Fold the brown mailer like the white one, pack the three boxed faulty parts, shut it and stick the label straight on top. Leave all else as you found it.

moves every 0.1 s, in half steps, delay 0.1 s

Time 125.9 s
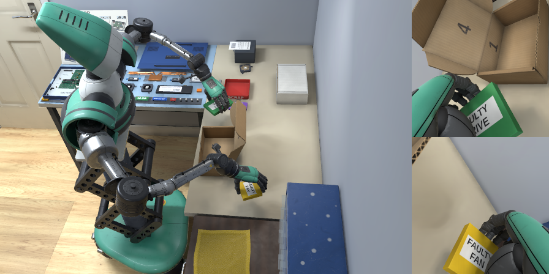C546 R512815479510599488595494532071t515503624i521589625m504589625r487589622l472587609e421747423 L479814590514599505452502588079t515501624i521408625m504407625r487407621l473415610e403753667

R423490515502472502500 L462496411500550502500
R428494526500468502500 L491500395500550502500e573560459
R434494536500464502500 L509502388498548502500
R433494540502460502500 L515502385498548500500
R431494540502460502500 L515504385500546500500
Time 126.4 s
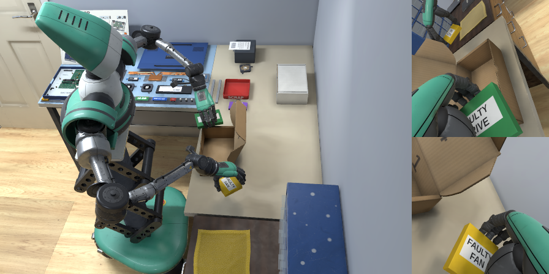C546 R493813486512599492581495558071t515503624i521589625m504589625r487589622l472587609e410745417 L476815564514599499494502600079t515501624i521408625m504407625r487407621l473415610e420767655

R431494542502460502500 L527512389500530500500
R435494540500462502500 L536522404500514500500
R458496525500476500500 L528518442
L511506479
L502500500
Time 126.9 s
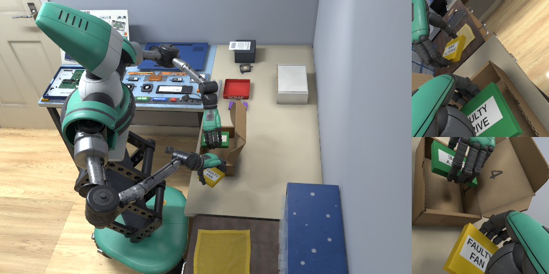C546 R481812494514599495565495576071t515503624i521589625m504589625r487589622l472587609e405744416 L482818544513599498509501600079t515501624i521408625m504407625r487407621l473415610e434775638

hold
hold
hold
R500498500
R498498500
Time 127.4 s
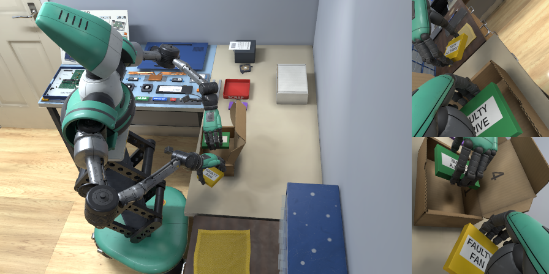C546 R481812494514599495565495576071t515503624i521589625m504589625r487589622l472587609e405744416 L482818545514599497509502600079t515501624i521408625m504407625r487407621l473414610e434775638

hold
hold
hold
L502536498
L504572494
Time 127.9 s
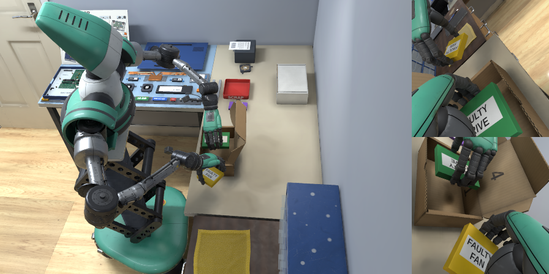C546 R481812494514599495565495576071t515503624i521589625m504589625r487589622l472587609e405744416 L482823544513599497509502600079t515501624i521408625m504407625r487407621l473414610e433776638

L504592496
L504584498e491522487
L500564500
L500538500t499487501i500507500m500504500l500497499
L498516500t500496500i500502500m500501500r500501500l500499500
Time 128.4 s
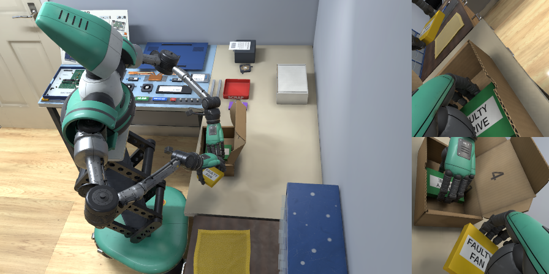C546 R481812494514599495565495576071t515503624i521589625m504589625r487589622l472587609e405744416 L483839544513599497509502600079t515501624i521408625m504407625r487407621l473414610e431781635

Lt500501500i500499500m500499500r500499500
Li500498500m500498500r500498500l500499500
Lt500501500i500498500m500498500r500498500l500498500
Lt500502500i500498500m500497500r500497500l500498499
Lt500505500i500494500m500494500r500493500l499493498
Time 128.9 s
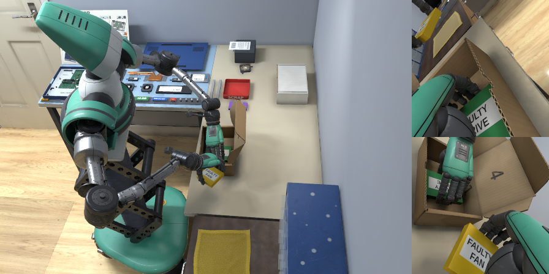C546 R481812494514599495565495576071t515503624i521589625m504589625r487589622l472587609e405744416 L483840544514599497509502600084t514504624i521405625m504405625r487405621l473412609e431782635

Lt501509499i500491500m500490500r500490500l499488495
Lm500492500l499487495
Rt499515500m501496500r501498500 Lt501504499i500496499l500491496
Lt500499500i500499500
Ll500498499
